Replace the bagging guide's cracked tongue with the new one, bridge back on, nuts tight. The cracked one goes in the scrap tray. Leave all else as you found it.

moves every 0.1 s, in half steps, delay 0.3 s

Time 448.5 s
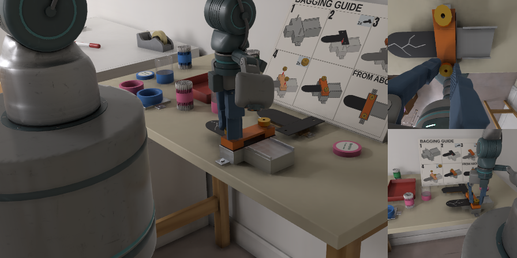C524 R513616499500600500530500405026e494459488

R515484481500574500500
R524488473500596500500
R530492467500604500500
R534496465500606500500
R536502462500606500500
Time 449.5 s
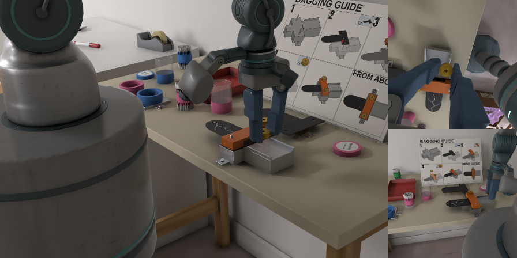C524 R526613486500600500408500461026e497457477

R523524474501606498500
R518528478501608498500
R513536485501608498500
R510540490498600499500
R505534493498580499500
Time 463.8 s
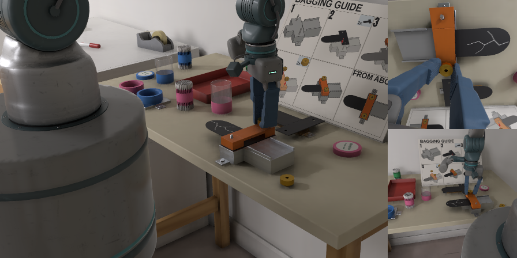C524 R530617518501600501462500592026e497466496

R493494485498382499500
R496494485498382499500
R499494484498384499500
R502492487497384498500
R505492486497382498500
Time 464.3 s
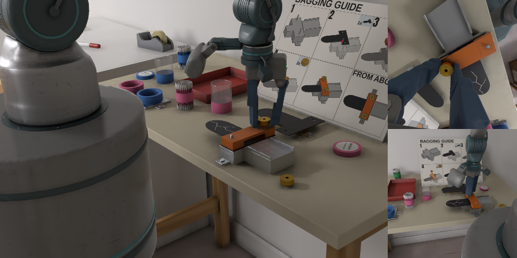C524 R528617515500600501400500507026e497465495

R508492488499382497500
R508492491499384497500
R511492495499384497500
R511492498499386497500
R508492498499406497500
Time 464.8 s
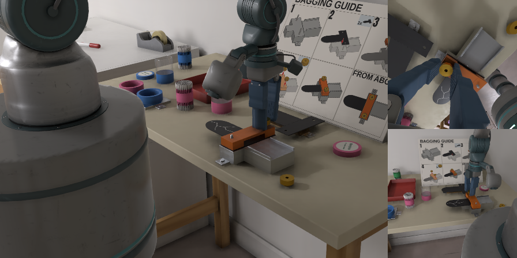C524 R529617512499600500449500414026e498465493

R506492499502434497500
R503492499502466497500
R498492499501488498500
R498492499
hold
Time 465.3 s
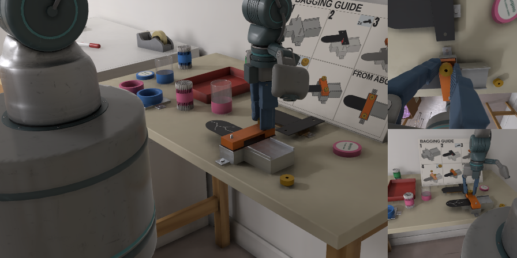C524 R532617512500600500529500404026e499465492

R498492499500502500510
R498492499500502500509
hold
hold
R496500499500504500500
R495500497500524500500
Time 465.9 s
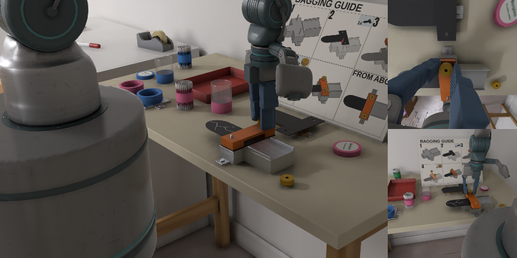C524 R532617512500600500531500405034e499465492

R492500494500550500500
R488500496500582500500
R484500501500606500500
R482498505500616500500
R484498506500618500500
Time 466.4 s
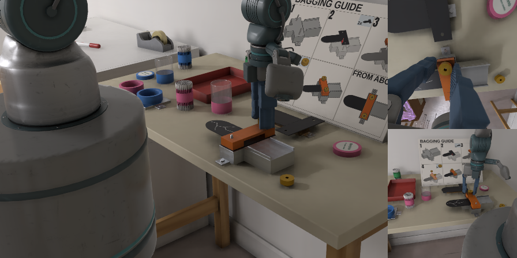C524 R532617511500600500513500401035e499465492

R486498510500618500500
R489498512500616500500
R493498514502616501500
R494498515502618501500
R500498514500618500500
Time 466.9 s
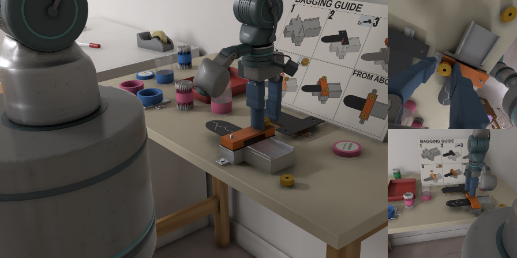C524 R528617513500600500420500440035e497464494

R503496514500616500500
R505496513503616499500
R508498513503618499500
R510498510501618498500
R513498506500616500500
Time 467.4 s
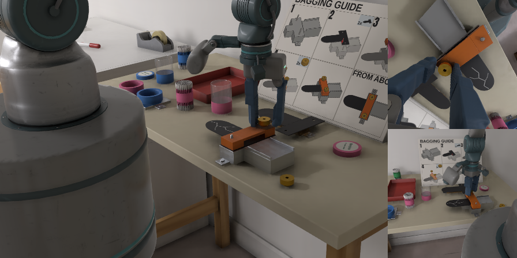C524 R528617517500600499411500545035e496465496

R513498502500616500500
R514498497501616498500
R513498495501618498500
R513496492501618498500
R511496488500616500500
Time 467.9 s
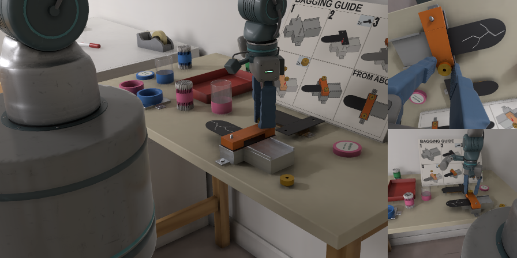C524 R531617519500600500500500600035e497466496

R509498487500616500500
R505498486498616499500
R501498484498616499500
R497498483498616499500
R494498484500614500500
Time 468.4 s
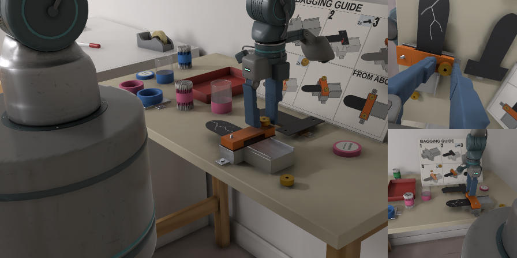C524 R535617517499600500590500545035e499467494

R492498490500592500500
R490498493498566499480
R492498497498534499500
R496498499500510500500
hold
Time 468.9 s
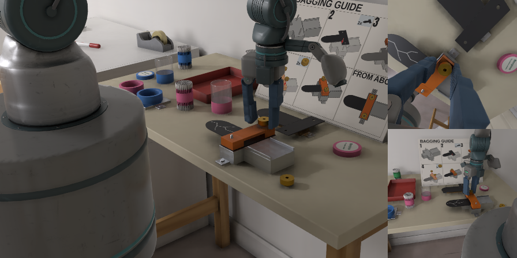C524 R534617513500600501584501446035e500466492

R497498501500500500500
hold
hold
hold
R498496499500496500500
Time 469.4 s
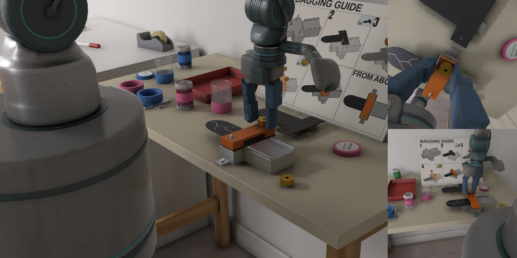C524 R534617513500600500575500434032e500466493

R499496502500476500500
R501496506500450500500
R502496508500418500500
R501496513500394500500
R498496513502384501500
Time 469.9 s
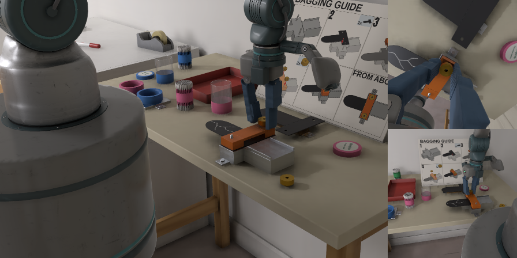C524 R534617513500600500580500439026e499466493

R495496514502384501500
R492496512502384501500
R490496510502384501500
R487496508502384501500
R485496507500384500500
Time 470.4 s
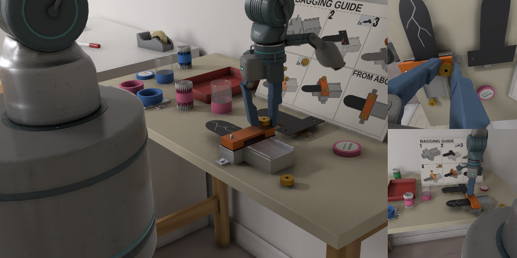C524 R534617516501600499595500530026e499466494

R483496503499384502500
R483494500499384502500
R482494497499382502500
R485494494499382502500
R484494491499384502500
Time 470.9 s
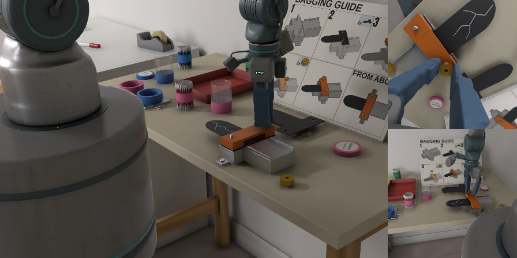C524 R532617518501600500517500599026e497466496

R488494489497384501500
R489494488497384501500
R493494485497384501500
R496494485498382499500
R499494484498382499500
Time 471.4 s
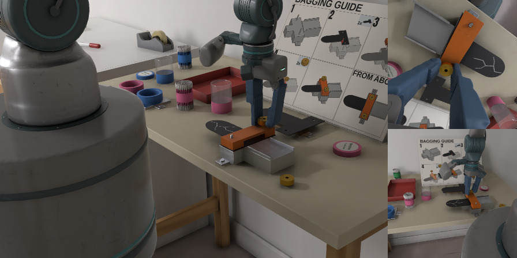C524 R529617517500600501419500559026e497465495

R503494485497384498500
R505492486497384498500
R508492488499382497500
R508492491499382497500
R512492494499384497500
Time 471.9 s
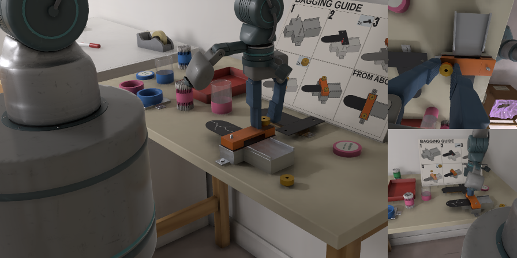C524 R528617514499600501411500454026e497464494

R512492496499388497500
R508492498501408496500
R507492500501434496500
R503492499501464498500
hold
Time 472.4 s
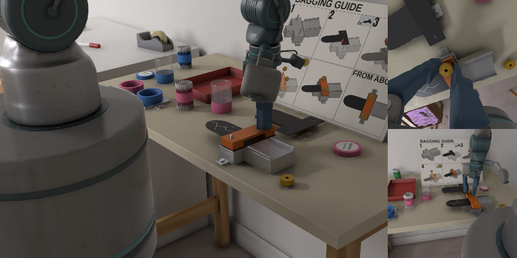C524 R531617512499600500500500400026e499465492

hold
hold
R498492499501500498510
R498492499501500498509
hold
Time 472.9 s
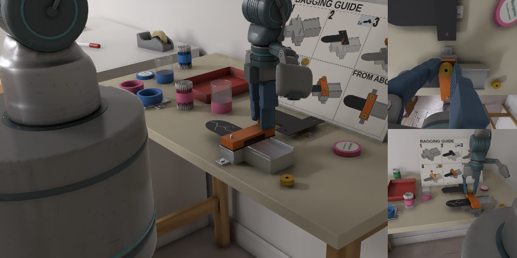C524 R532617512500600500531500405026e499465492

R497496501500502500500
R497500498500514500500
R493502495500538500500
R489502495500568500500
R487500498500594500500
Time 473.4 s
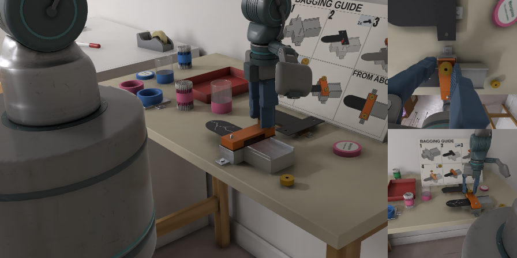C524 R532616512500600500530500405035e498464492

R483498503500610500500
R482496505500618500500
R484498509502618501500
R488498511502618501500
R491498513500618500500
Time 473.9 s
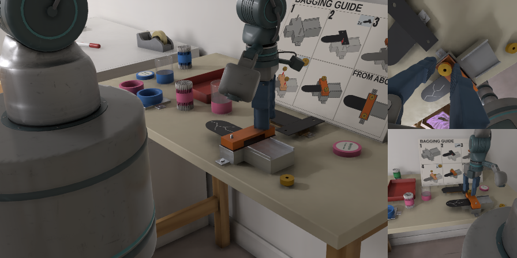C524 R529617512500600500454500411035e498464492

R494498515500618500500
R497498515502616501500
R500498514502616501500
R503496514502618501500
R508498513501618498500
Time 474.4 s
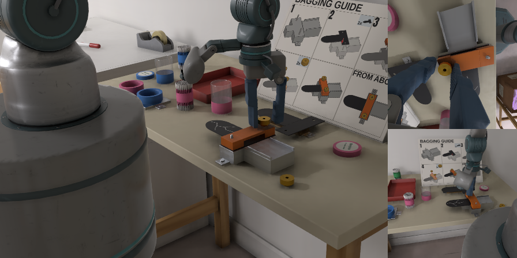C524 R527617515501600499400501503035e496464495

R512498511501616498500
R512498508500616500500
R512496504502618501500
R514496500501618498500
R514498497501616498500
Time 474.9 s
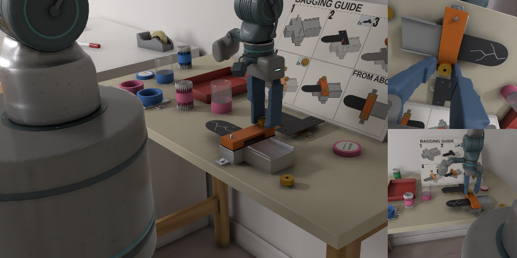C524 R530617519500600500457500590035e496465496

R512498494501616498500
R511498491500616500500
R511498488500616500500
R507498486498618499500
R501498484498618499500
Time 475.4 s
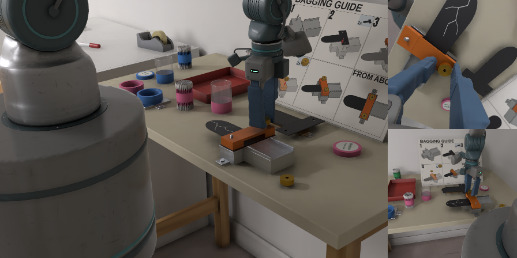C524 R533617518500600500562500578035e498466496

R500498483498616499500
R497498483498616499500
R492498487500604500500
R488498492500580500500
R491498496498550499480
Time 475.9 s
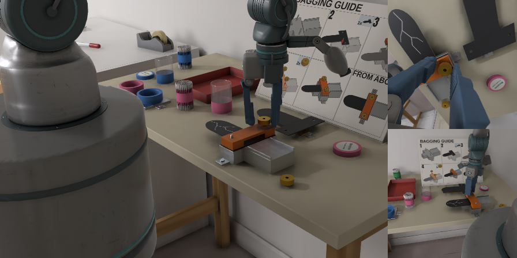C524 R535617514500600500598500480035e500466493

R496498499498522499500
hold
hold
hold
hold
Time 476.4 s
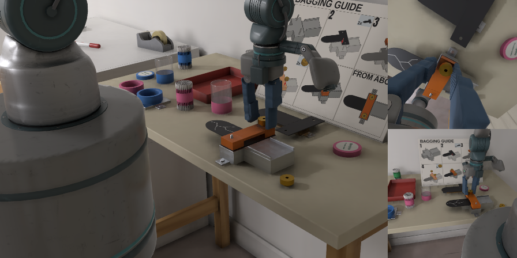C524 R534617513500600500574500433028e499466493

R499496502502486501500
R501496503502462501500
R501496506500434500500
R500496510500406500500
R499496512502388501500
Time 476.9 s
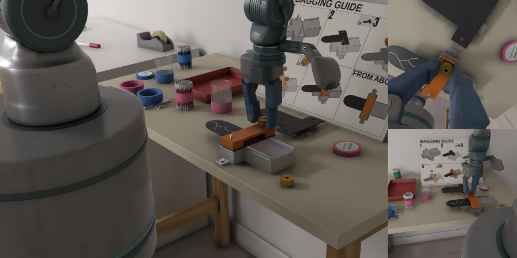C524 R534617513500600500579500439026e499466493

R496496512502384501500
R494496513502384501500
R492496512502382501500
R489496509500382500500
R487494508500384500500
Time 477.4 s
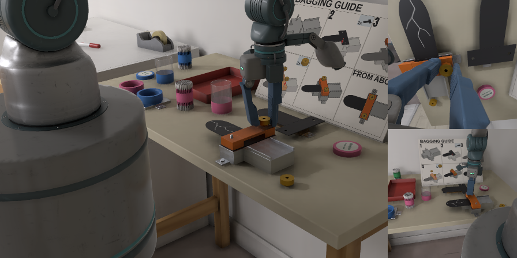C524 R534617516501600500596500529026e499466494

R485496504499384502500
R483494503499382502500
R484494499499382502500
R483494496499384502500
R486494493499384502500
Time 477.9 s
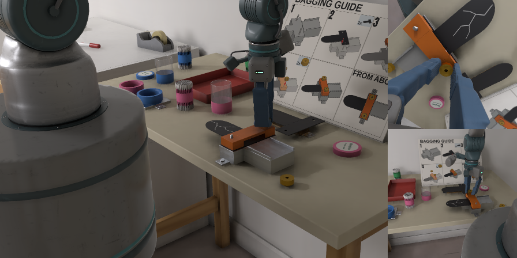C524 R532617518501600500528500596026e498466496

R487494491497382501500
R489494488497382501500
R492494487497384501500
R493494485497384501500
R496494485498382499500
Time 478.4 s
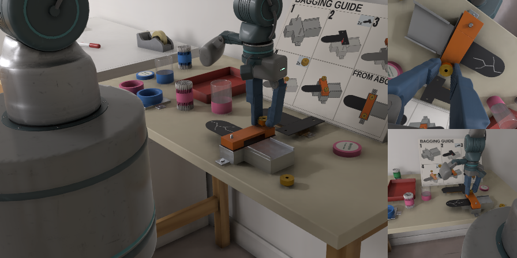C524 R529617517501600501419500559026e496465496

R500494486498382499500
R503492485497382498500
R506492487498384496500
R507492490499384497500
R510492492499382497500
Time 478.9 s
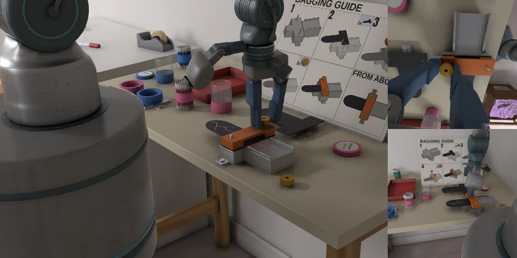C524 R528617514499600501411500454026e497464494

R511492495499382497500
R511492498499396497500
R507492500499420497500
R504492501502450497500
R500492500501478498500
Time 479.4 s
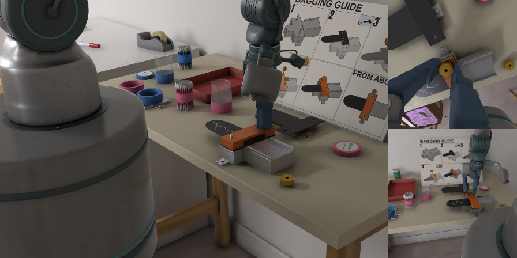C524 R531617512499600500500500400026e499465492

R498492499
hold
hold
R498492499501502498510
R498492499501502498509
hold
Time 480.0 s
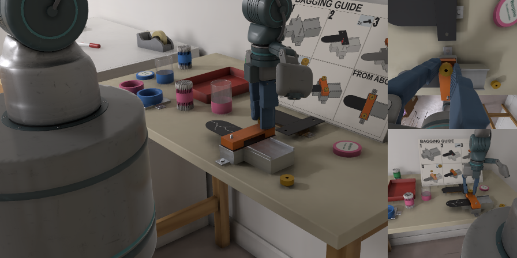C524 R532617512500600500532500405026e499465492

R497496501500500500500
R497500498500512500500
R493502495500536500500
R489502495500566500500
R487500498500594500500
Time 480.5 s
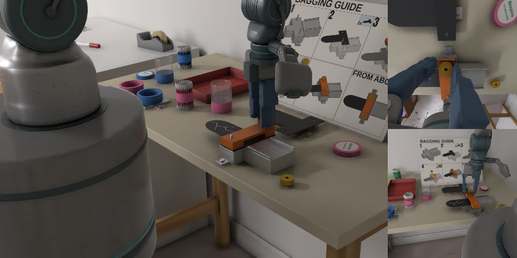C524 R532616512500600500530500405035e498464492

R484498501500610500500
R482496505500614500500
R484498509502614501500
R488498511502614501500
R491498513500614500500
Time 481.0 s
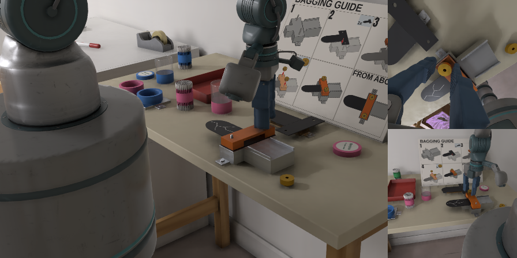C524 R529617511501600500455500411035e498464492

R493498514500616500500
R497498515502616501500
R500498514502614501500
R502498511502602501500
R504498508501578498500
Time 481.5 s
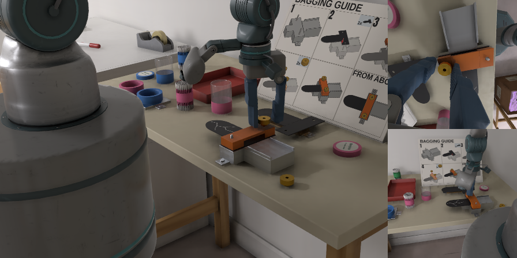C524 R527617515501600499400501499035e496464495

R505498503501550498480
hold
hold
R498496499500500500500
R497496501500500500500
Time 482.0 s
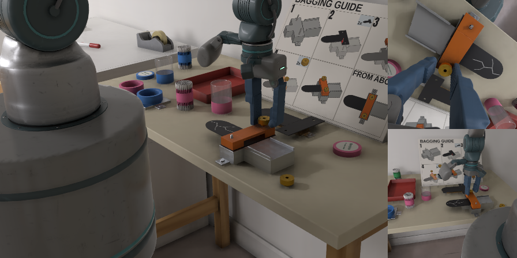C524 R528617517500600500425500566033e496465496

hold
R497496498500486500500
R495496497500464500500
R495496494500434500500
R495496489500406500500
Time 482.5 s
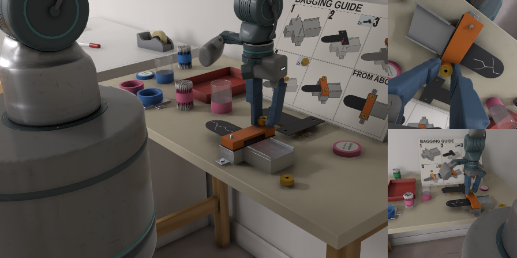C524 R529617517500600500424500565026e496465496

R496496488498390499500
R499494487498386499500
R501494488498386499500
R504494488498386499500
R505494489499384497500
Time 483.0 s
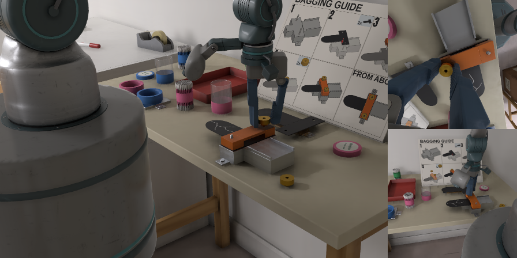C524 R528617515500600500400500493026e497464495

R508494491499384497500
R509492494499384497500
R509492497499386497500
R508492498499398497500
R506492499501420498500
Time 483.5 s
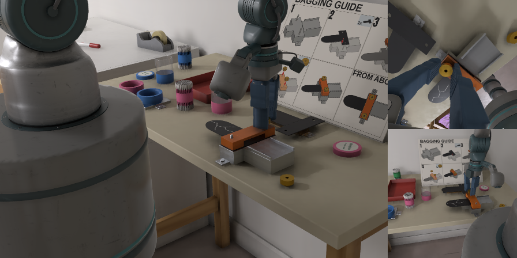C524 R530617512499600500450500413026e498464493

R503496499501450498500
hold
R498498499500496500500
hold
hold
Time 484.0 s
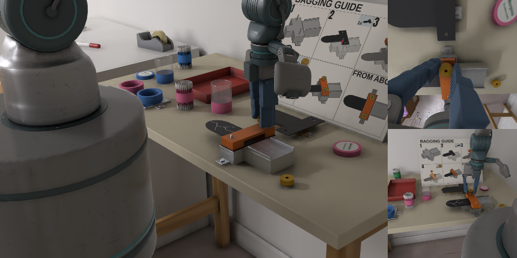C524 R532616512500600500531500405026e498464492

hold
R497494501500502500500
R498488499500508500500
R502482497500526500500
R507480493500548500500
R517482485500574500500
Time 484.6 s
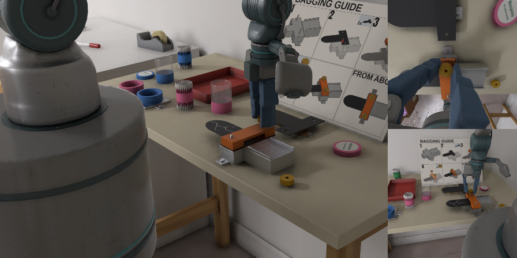C524 R532615512500600500530500405026e498464492

R529488476500596500500
R538496470500604500500
R542500468500606500500
R544504467500606500500
R543510466500606500500
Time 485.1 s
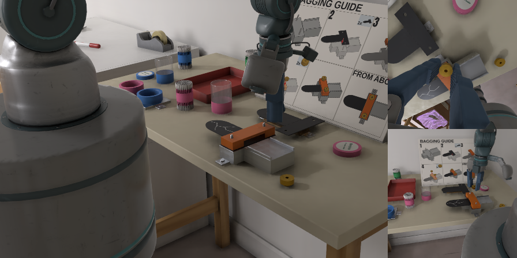C524 R537612508500600500467500406026e498462488

R539516468500606500500
R534520472500606500500
R528526478500606500500
R522530482498606499500
R515538486499606497500
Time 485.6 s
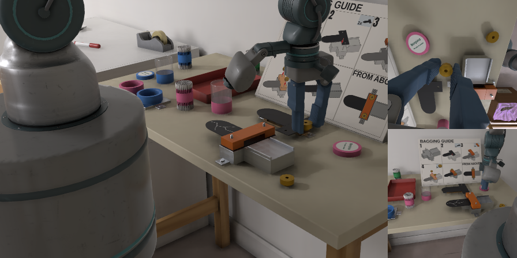C524 R549615499500600500403500477026e505466483

R510540492501602498500
R503536495501582498500
R502526497501558498500
R498516499501530498500
R497510501500512500500
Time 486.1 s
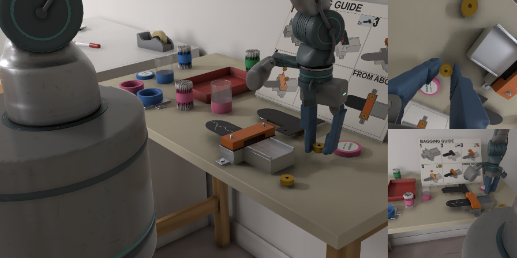C524 R554626495499600500426500568026e513475481

R497504501
R497500501500502500510
R497498501501500498509
hold
R498498499500500500500
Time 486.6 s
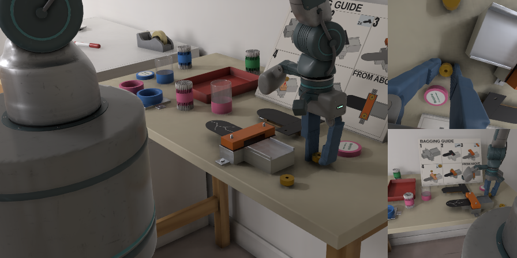C524 R555630495500600500442500581026e516479482

hold
hold
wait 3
R496484502
R494472505
R492468504502504494500
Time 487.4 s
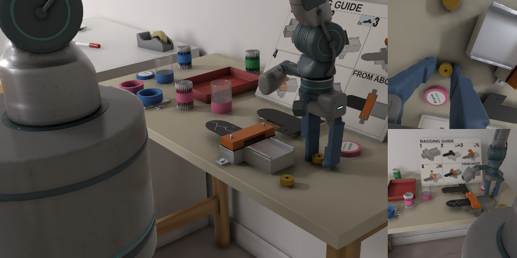C524 R555630495500600500442500582035e516479482

R489468505504506488500
R475460512506506485500
R452452523509504484516
R428450533510502482500
R413454537509498484500
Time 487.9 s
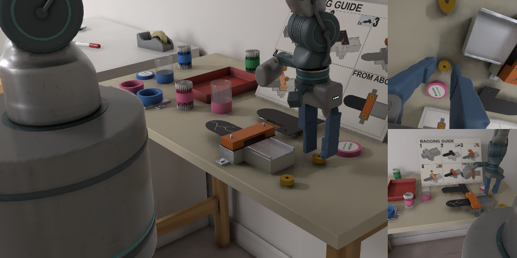C524 R553624496504600501444501583035e512473481

R408460541509494487500
R407464543510492490500
R408474541508492491500
R418484538510492492500
R445500527509496494500
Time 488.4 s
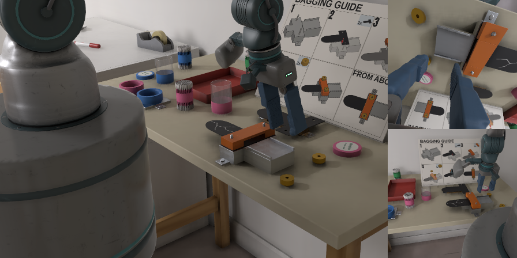C524 R535612505519598510444502583051e496459485

R471512514507502497500
R489512505
hold
hold
hold
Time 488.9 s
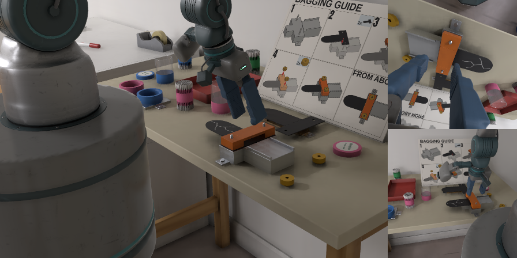C524 R518610513525595517442501581051e487455491

R502510501
R505522503
R509532504
R511536505
R509530504
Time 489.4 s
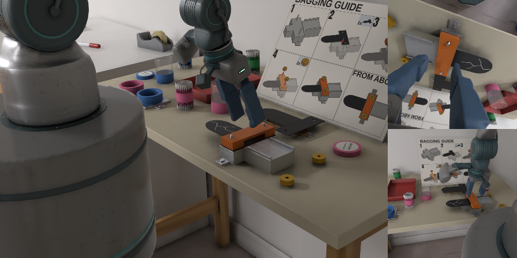C524 R518612513525595518442500581051e488457492

R506518502
R503508499
hold
hold
R498498499501500498477
